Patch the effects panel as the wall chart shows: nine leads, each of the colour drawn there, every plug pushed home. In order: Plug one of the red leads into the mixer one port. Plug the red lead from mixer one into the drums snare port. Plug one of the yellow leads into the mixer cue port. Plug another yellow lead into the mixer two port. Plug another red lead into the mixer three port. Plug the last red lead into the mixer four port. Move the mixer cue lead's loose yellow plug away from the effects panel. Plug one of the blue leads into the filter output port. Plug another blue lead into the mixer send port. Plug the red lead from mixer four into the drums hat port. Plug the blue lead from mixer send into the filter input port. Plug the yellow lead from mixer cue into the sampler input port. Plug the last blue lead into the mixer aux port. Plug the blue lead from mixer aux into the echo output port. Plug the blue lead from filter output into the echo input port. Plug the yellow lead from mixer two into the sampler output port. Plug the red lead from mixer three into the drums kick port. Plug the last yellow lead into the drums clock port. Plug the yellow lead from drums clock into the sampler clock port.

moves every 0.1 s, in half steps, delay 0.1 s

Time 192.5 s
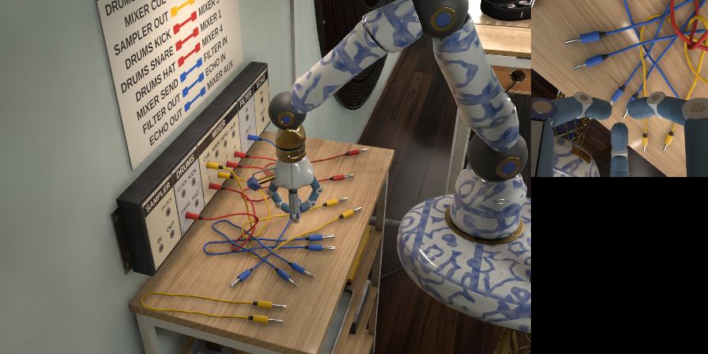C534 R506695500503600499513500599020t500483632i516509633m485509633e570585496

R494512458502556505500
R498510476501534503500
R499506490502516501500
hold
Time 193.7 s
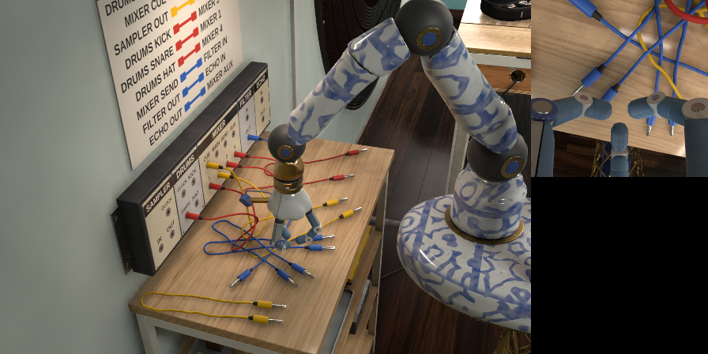C534 R503710494501600500558500581020t500483632i516509633m485509633e562589489

R492568507499514502500
R495554504
R498536503
R499522502
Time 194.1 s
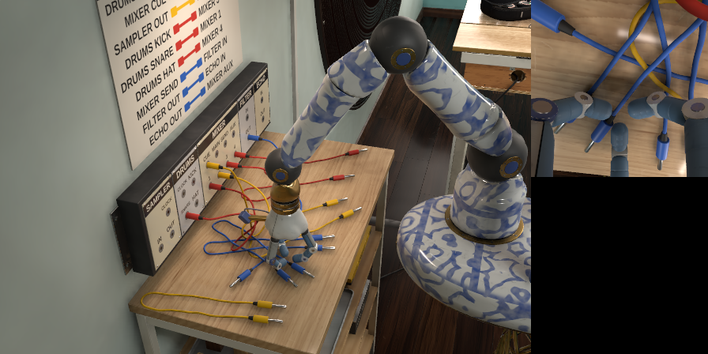C534 R501723496501600500565500576020t500483632i516509633m485509633e552597488

Rt500499501
R503508499
Rt500498502
hold
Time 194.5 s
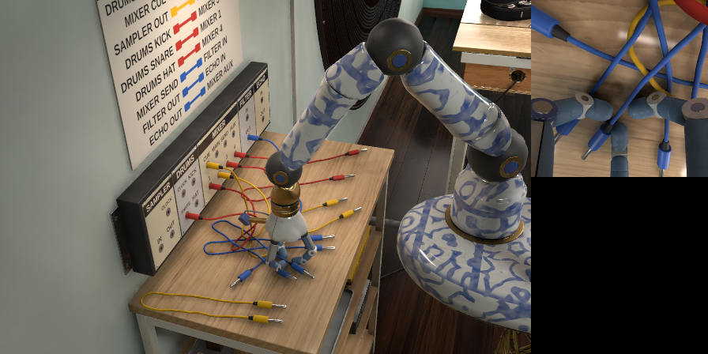C534 R501725496499600499565501576019t500484631i516509633m485509633e551598489

Rt500498502
Rt500498502
Rt500497502
hold
